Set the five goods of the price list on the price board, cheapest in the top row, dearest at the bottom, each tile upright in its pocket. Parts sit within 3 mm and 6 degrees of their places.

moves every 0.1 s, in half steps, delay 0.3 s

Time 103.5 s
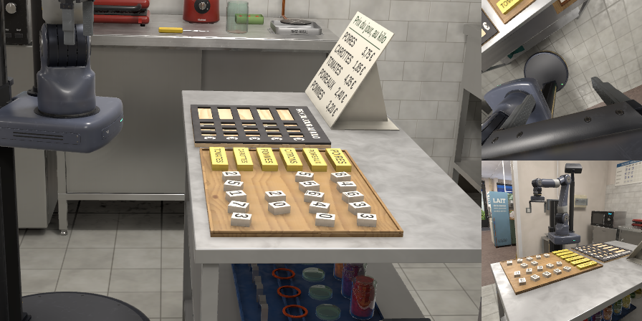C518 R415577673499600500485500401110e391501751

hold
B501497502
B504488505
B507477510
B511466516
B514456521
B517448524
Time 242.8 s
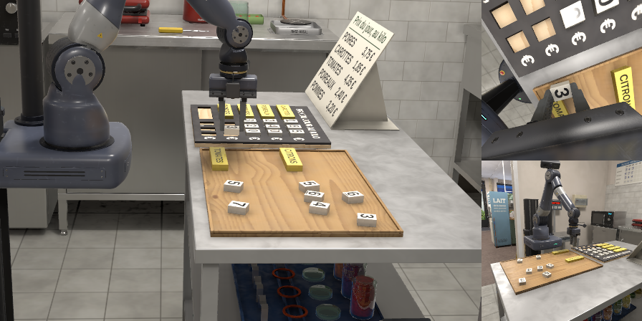C518 R498634716500600499600500501035e449510697

R495500612501496502500
R495502609502496499500
R495510602502494499500
R497516585
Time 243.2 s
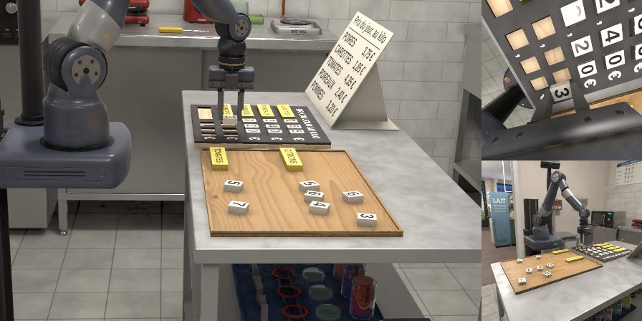C518 R497634740500600499600500504035e451514709

R498524554501498502500
R498526524
R499516506
R500504500502498499500
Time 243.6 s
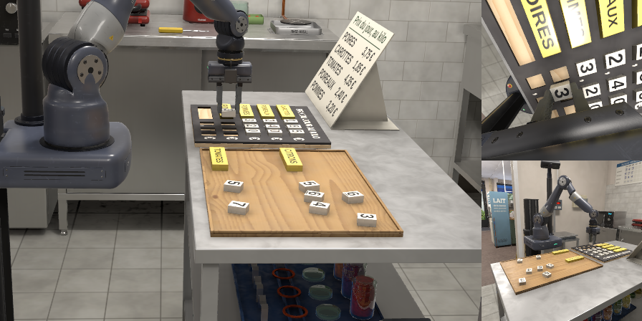C518 R496637761500600499600500507035e453521720

hold
hold
hold
hold
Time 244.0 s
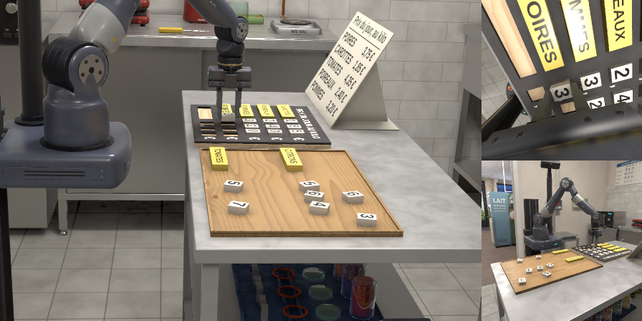C518 R496640763500600500600500508035e454522721

R499500496
R498500494
R499498496
hold
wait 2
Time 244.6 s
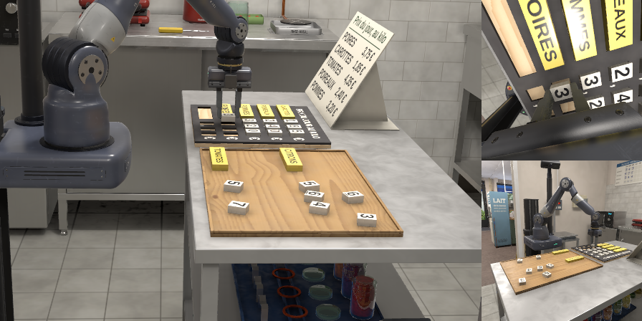C518 R496641762500600500600500508035e454522720

R499500498
R499504498
R499508498
R499510498
R499508498
R499508498
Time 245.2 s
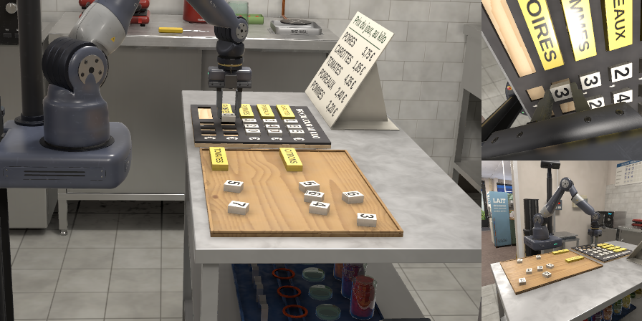C518 R496642762500600500600500508035e454522721

R499508498
R500510497
R500506497
hold
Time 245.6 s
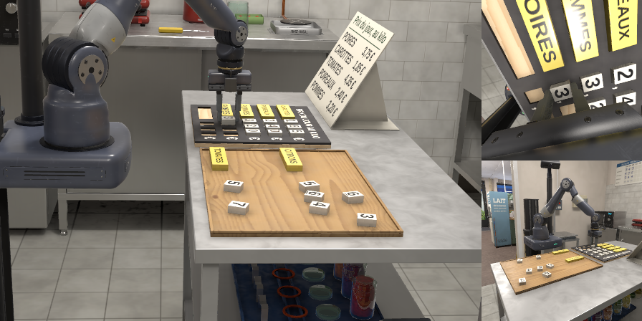C518 R496643762500600500600500508035e455523722

hold
R499498498
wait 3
R500498497500500500511
hold
R499500498
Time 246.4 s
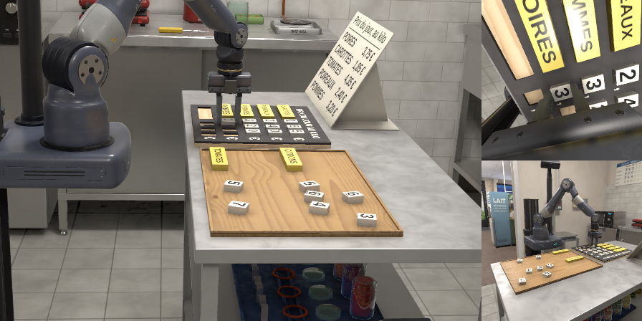C518 R496644762500600500600500508035e455523722

hold
R499494498
R499478496
R498466481500502500500
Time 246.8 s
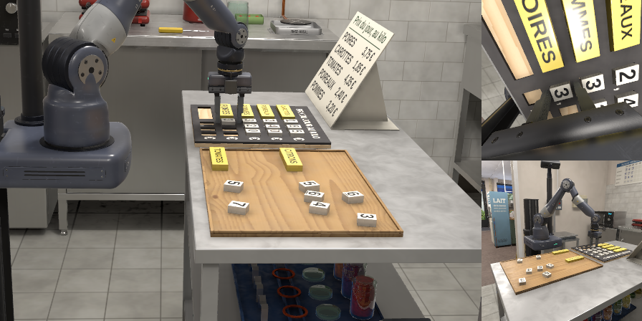C518 R496644762500600500600500508046e455524722

R501464452500504500500
R503470425500506500500
R503480405500508500500
R505490394500508500500
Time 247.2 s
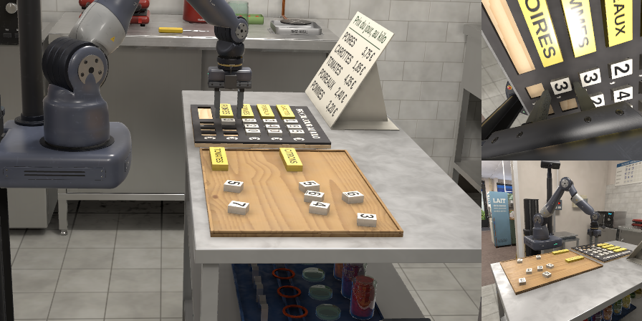C518 R497638756500600500600500506046e453519717

R503496392500508500500
R503498392500508500500
R503498392499508498500
R505500391497508500500
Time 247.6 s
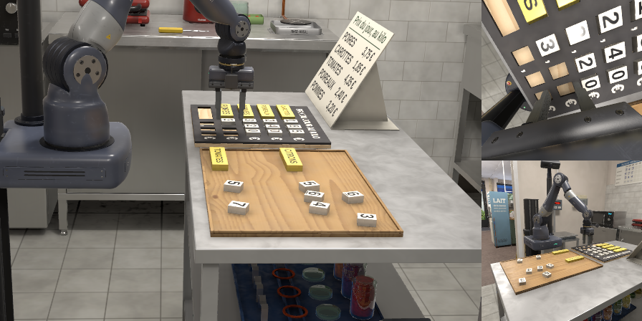C518 R497636733500600501600500500046e451513705

R505500391498508501500
R505498391500508500500
R505498391499508498500
R505500391497508500500
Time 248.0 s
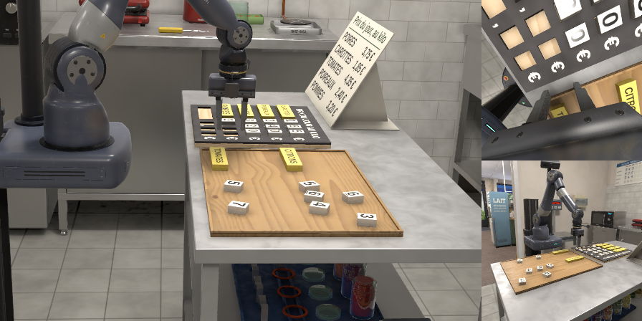C518 R498636713500600500600500495046e451510694

R504500389497508500500
R506500392499508498500
R505498391500508500500
R505498391498508501500
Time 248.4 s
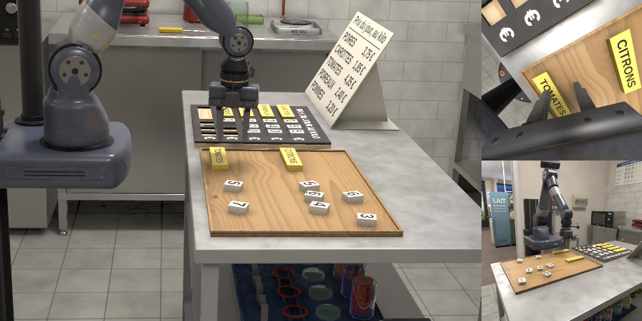C518 R499636686500600500599500488046e450509684

R505500391497508500500
R505500388497508500500
R505500391497508500500
R505500391498508501500
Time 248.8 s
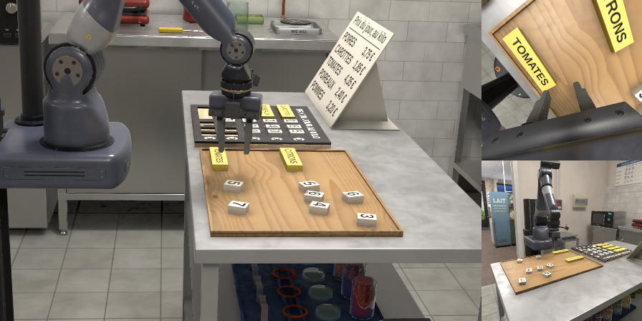C518 R500636663500600501598500482046e451509673

R506500392500508500500
R505500391499508498500
R507500390497508500500
R504504396498506501500
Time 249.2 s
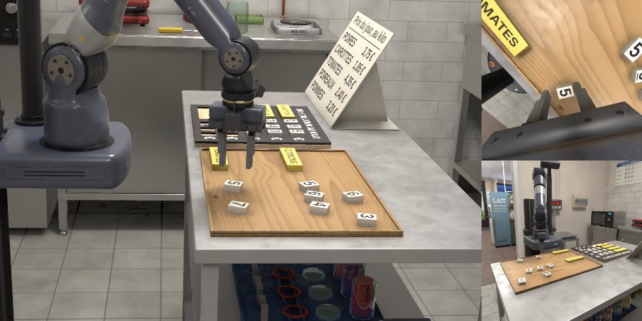C518 R501636639500600501597500476046e452511663

R504508406498506501500
R502514420497506500500
R503520448497504500500
R502518473500504500500
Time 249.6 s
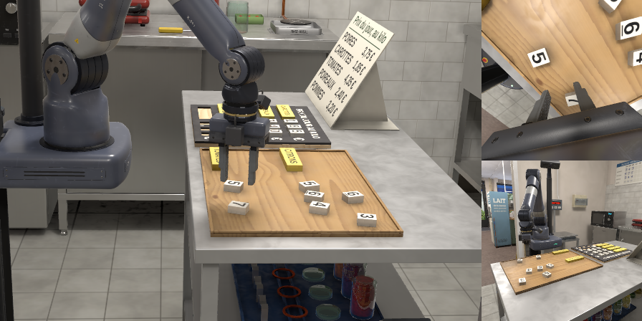C518 R502637618500600500596500471046e455516651

R501510492500502500500
hold
hold
hold
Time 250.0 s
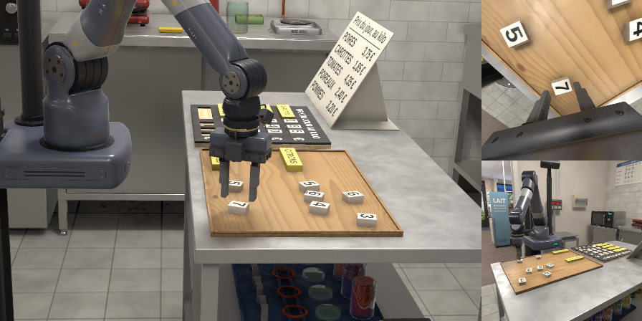C518 R502640613500600500595500469046e457519646

hold
hold
R500498503
R498500504
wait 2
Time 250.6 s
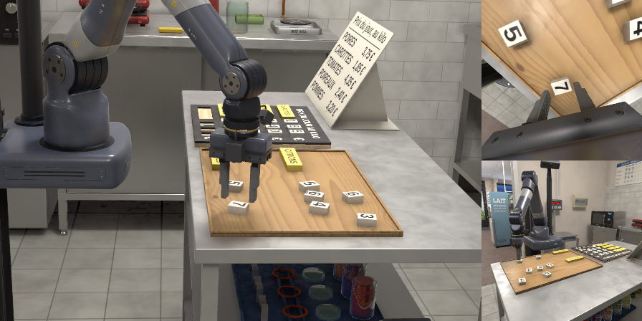C518 R502640613500600500595500469046e457519647

R500506500500498500500
R500514500
R500520500500498500500
R500520500
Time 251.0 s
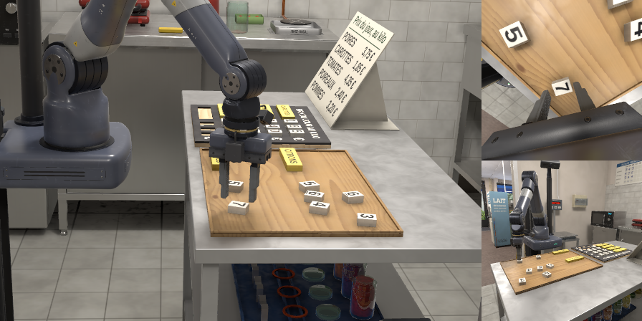C518 R502641613500600500595500470046e457519646

R500512500
R498504501
hold
hold
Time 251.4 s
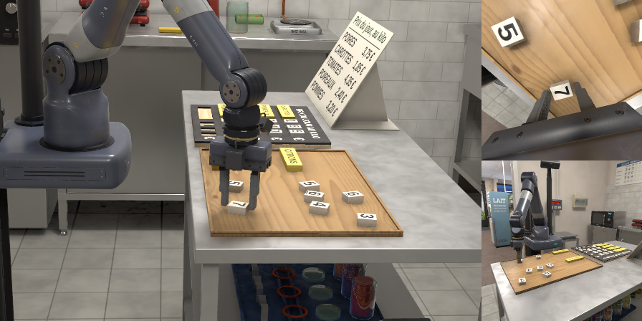C518 R502645613500600500596500470046e459521645

R500500500500500500480
hold
hold
hold
R498496501
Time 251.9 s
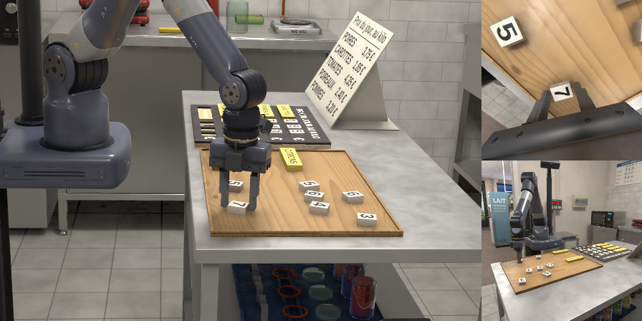C518 R502645613500600500596500470038e459521645

R498484501
R499468508
R499458531499498498500
R496454558500494500500
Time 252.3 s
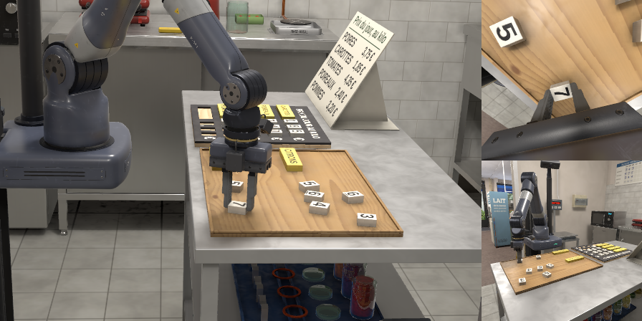C518 R502645613500600500596500470035e459520646

R496464584500492500500
R495480599500492500500
R494492608501492502500
R495496609503492500500
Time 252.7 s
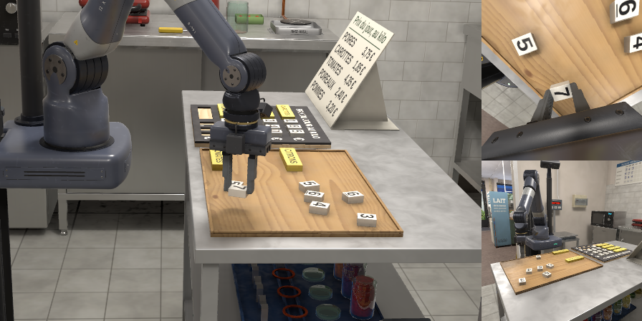C518 R502636622500600500596500473035e454514655

R495498609502492499500
R494500608502492499500
R495500609502490499500
R497498608503490500500
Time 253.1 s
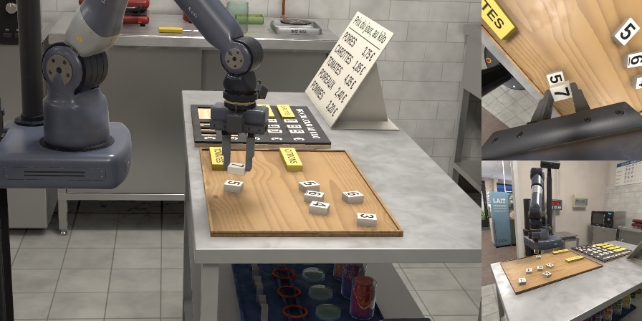C518 R501634648500600499598500480035e451510666

R495500609501492502500
R494500608501492502500
R494500608502492499500
R495498606502492499500
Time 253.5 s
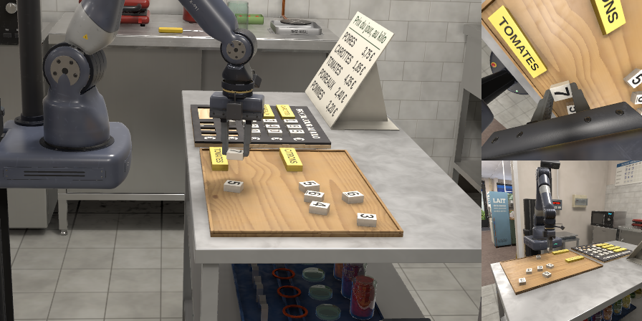C518 R500634672500600499599500486035e449508676

R497498608503492500500
R497500608503492500500
R495500606503492500500
R495500606503492500500
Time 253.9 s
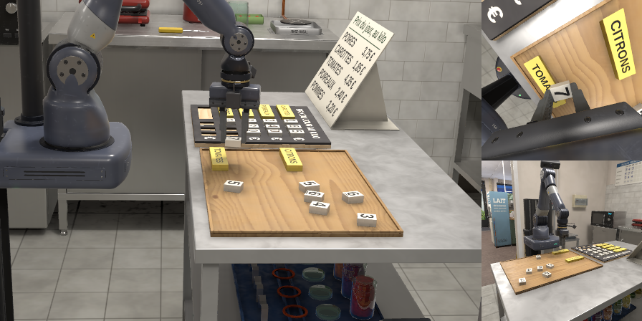C518 R499634692500600499600500492035e449508686

R497500608502492499500
R497500608502492499500
R495502609501492502500
R495504606501492502500
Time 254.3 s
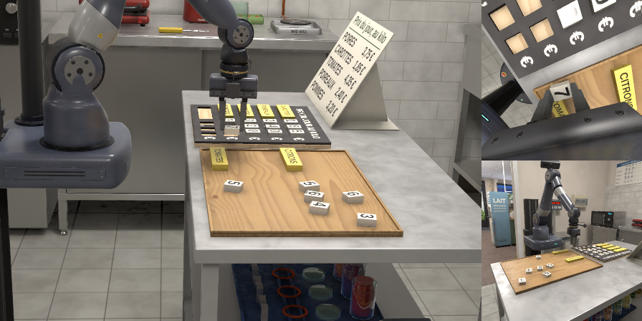C518 R498634719500600499600500499035e449510697

R497510598503492500500
R498516584503492500500
R498524554
R498526524500496500500
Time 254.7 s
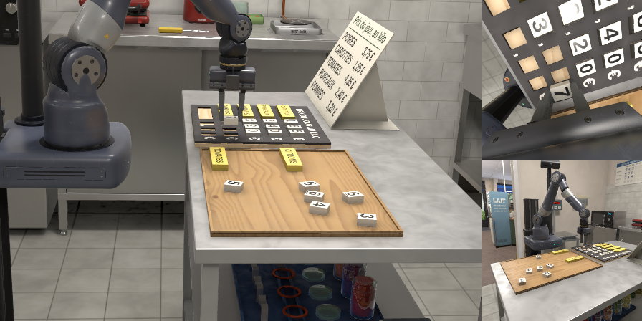C518 R498635739500600499600500504035e451514708

R499516506
hold
hold
hold
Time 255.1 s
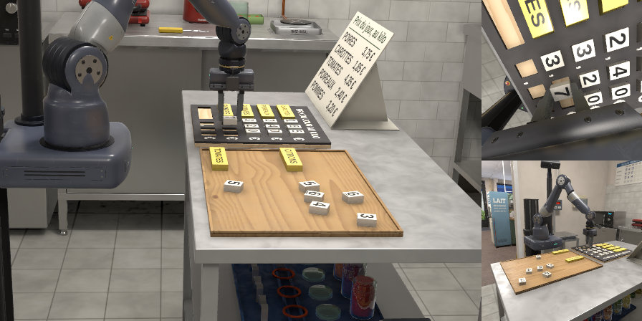C518 R497640749500600499600500508035e454518714

hold
hold
R499498496
hold
R499500496
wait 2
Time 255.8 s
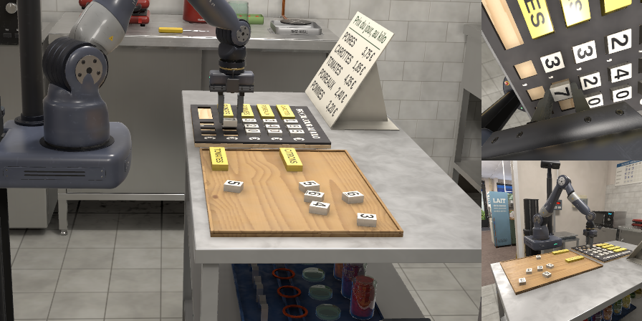C518 R498640749500600500600500508035e454518714

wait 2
R499502498
R499506498
R499510498
R499510498
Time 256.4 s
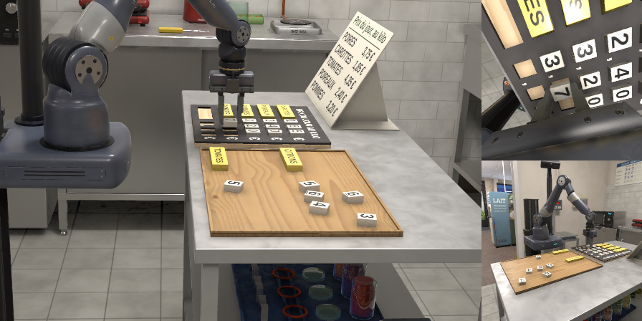C518 R498640749500600500600500508035e454518714

R499510498
R499508498
R499508498
R499506496
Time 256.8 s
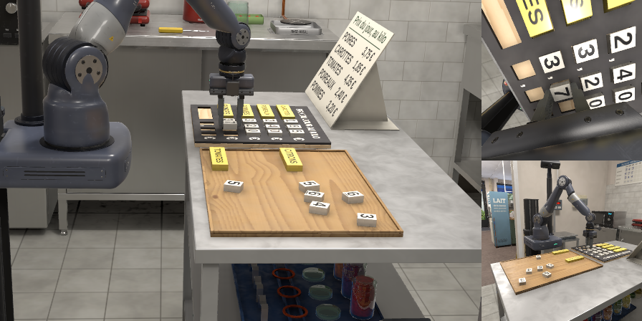C518 R498643749500600500600500508035e455519715

hold
hold
R499502498
hold
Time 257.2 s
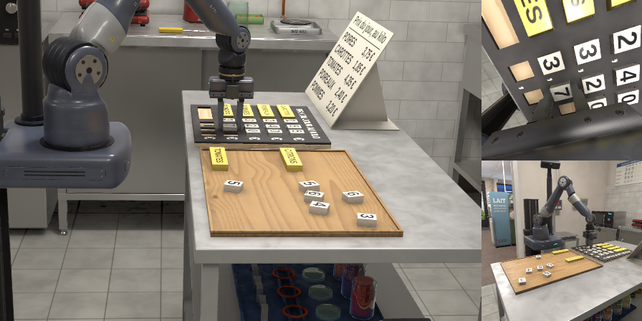C518 R497644749500600500600500508035e456520715

R499502498502500499511
hold
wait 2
R500490497500500500500
R500472493
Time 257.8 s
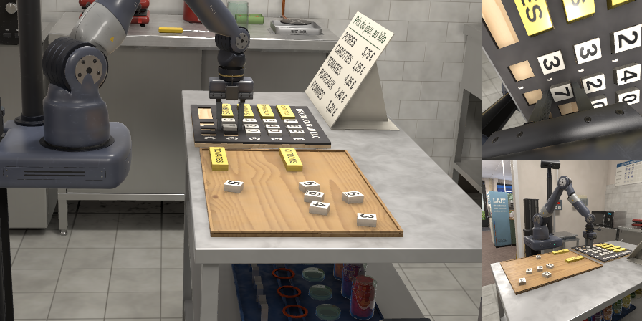C518 R497645749500600500600500508046e456520715

R501462474500502500500
R499464443500506500500
R502470416500508500500
R503482398500510500500
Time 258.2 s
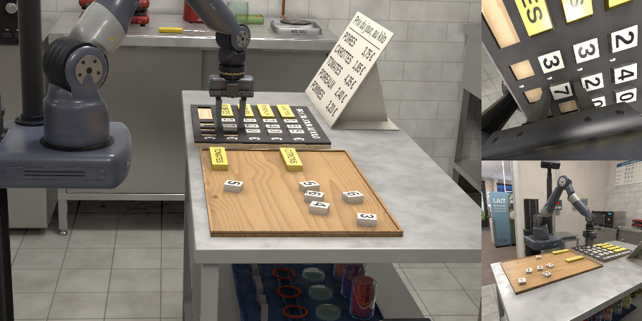C518 R498641748500600500600500508046e454517712

R504492389500510500500
R503496388500510500500
R501498386499510498500
R501500389497510500500
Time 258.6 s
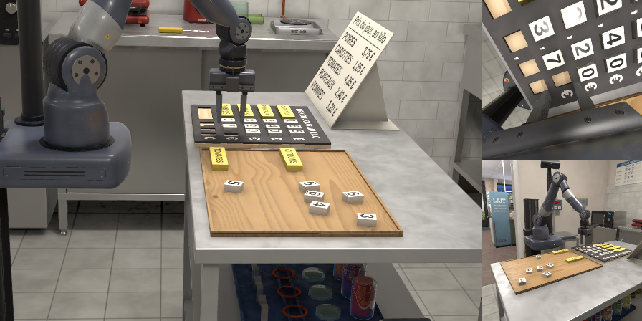C518 R498636729500600500600500501046e451512700

R503500388498510501500
R504500386500510500500
R503500388499510498500
R503498388497510500500
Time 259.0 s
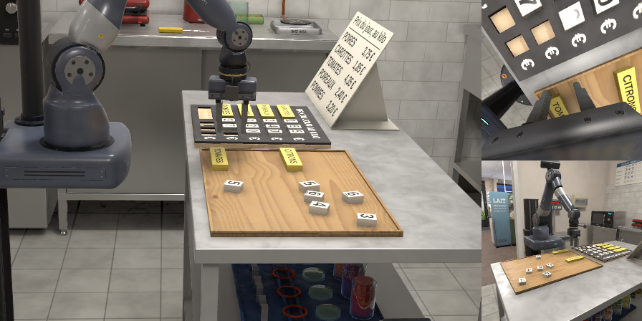C518 R498636702500600501600500493046e450509689

R503498388497510500500
R503500388497510500500
R503500385497510500500
R503502388498510501500
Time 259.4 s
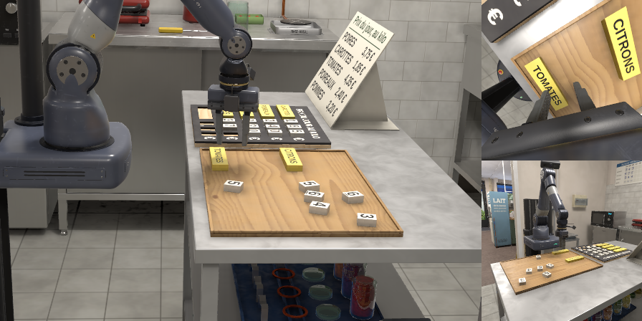C518 R499636681500600501599500486046e450508679

R502504393498508501500
R503510402499508498500
R504514422499508498500
R503520450
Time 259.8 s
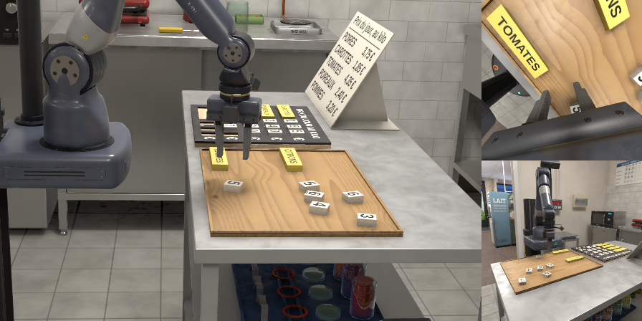C518 R499636657500600501598500479046e451510668

R502518476498502501500
hold
R499502498
R500500500
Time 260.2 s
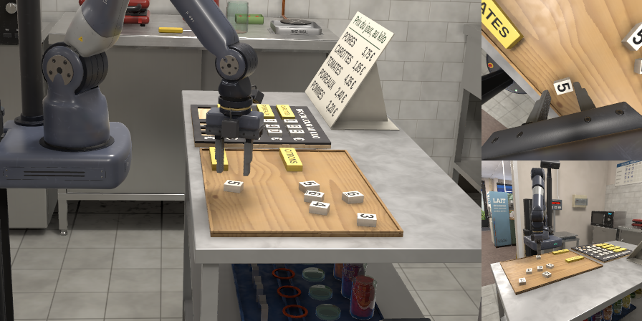C518 R500640642500600501597500474046e454513661

hold
hold
hold
R500500503
hold
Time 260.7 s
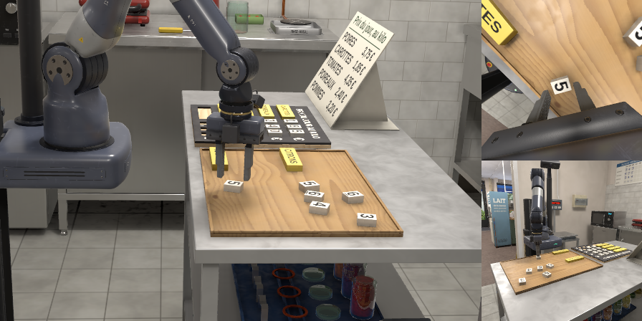C518 R500640642500600500597500474046e455513661

hold
hold
R498508501
R498516504
R500522503
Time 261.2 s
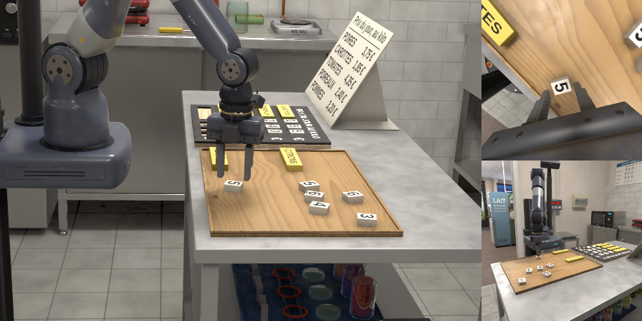C518 R500640642500600500597500474046e455513662

R498520501
R500514500
hold
hold
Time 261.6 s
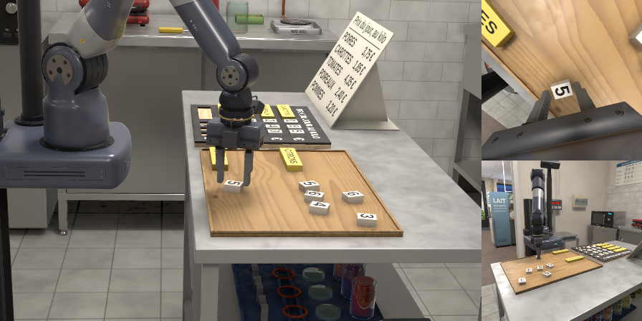C518 R500645643500600500597500474046e458515661

R499498498499500498480
hold
hold
R498500501
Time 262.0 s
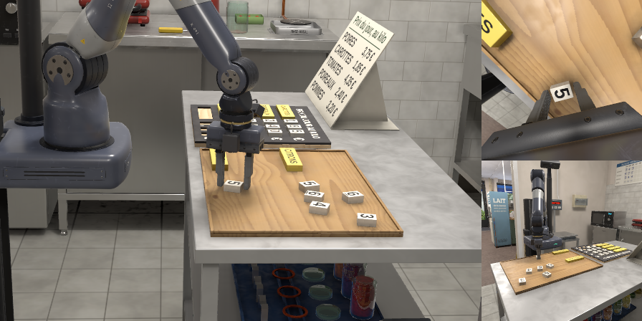C518 R500645643500600500597500474046e458515660

hold
hold
R500498500
R500486500
R499470506
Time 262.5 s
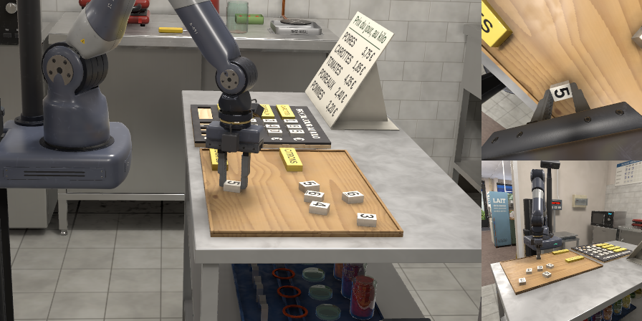C518 R500645643500600500597500474035e458515661

R498458527501498502500
R497456550501494502500
R497466575500492500500
R496478594500490500500
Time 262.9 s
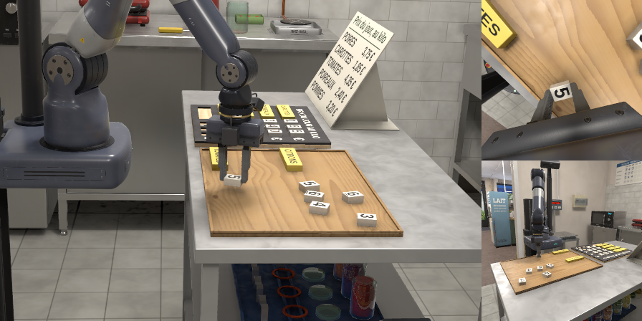C518 R500640645500600500597500475035e454512663

R496488604500490500500
R497496605503490500500
R497500605503490500500
R499500604502490499500
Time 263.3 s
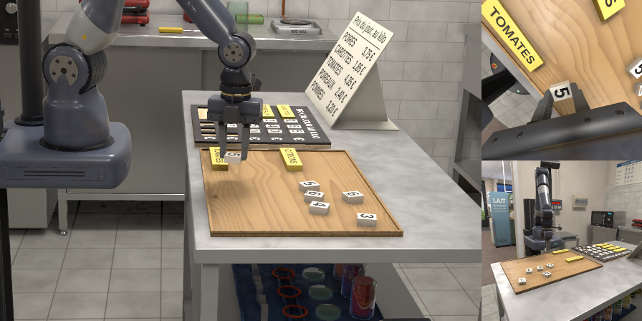C518 R499634667500600499598500482035e449508673

R497500602502490499500
R496500604503488500500
R497500602503490500500
R499500604503490500500
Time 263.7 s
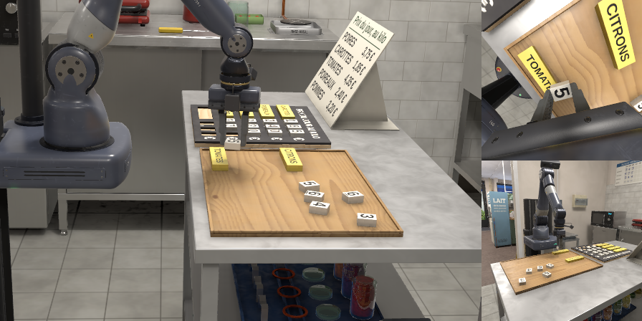C518 R499634690500600499600500490035e448508683

R497500605500490500500
R496500604500490500500
R496502604503490500500
R499504601503490500500
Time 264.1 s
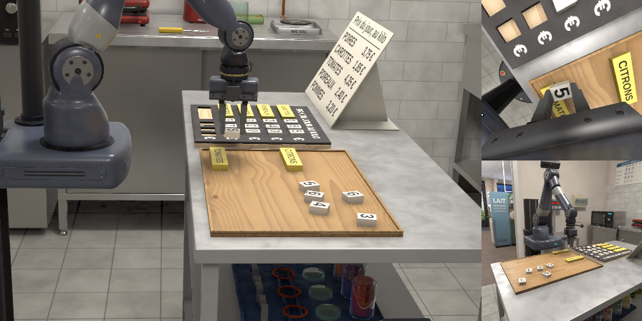C518 R498634712500600499600500498035e449509692

R498512590503490500500
R498518577503492500500
R499524548502494499500
R500526520500496500500
